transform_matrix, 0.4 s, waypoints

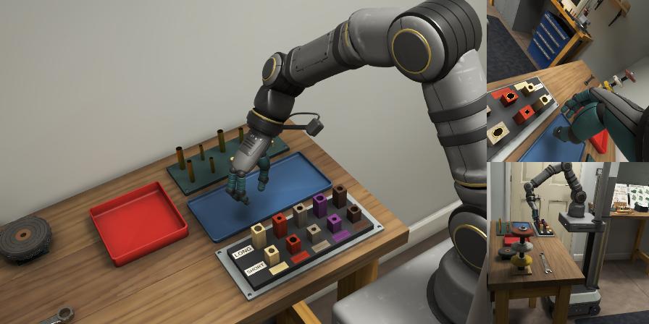R 429 169 922, -1 -2 -100, -16 99 -1, 26, tips 13 20 105, 20 59 106, 6 58 105. Base. Camera -251 511 1673, 67 -33 -67, -50 -86 -8
matrix: -0.987 -0.161 -0.015 0.429 -0.161 0.987 -0.016 0.169 0.017 -0.014 -1.000 0.922; gripper: 0.026; thumb: 0.013 0.020 0.105; index: 0.020 0.059 0.106; middle: 0.006 0.058 0.105
base: 0.000 0.000 0.000

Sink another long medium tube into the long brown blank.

matrix: -0.957 0.290 -0.005 0.591 0.290 0.957 -0.001 0.208 0.004 -0.003 -1.000 0.919; middle: 0.006 0.059 0.105
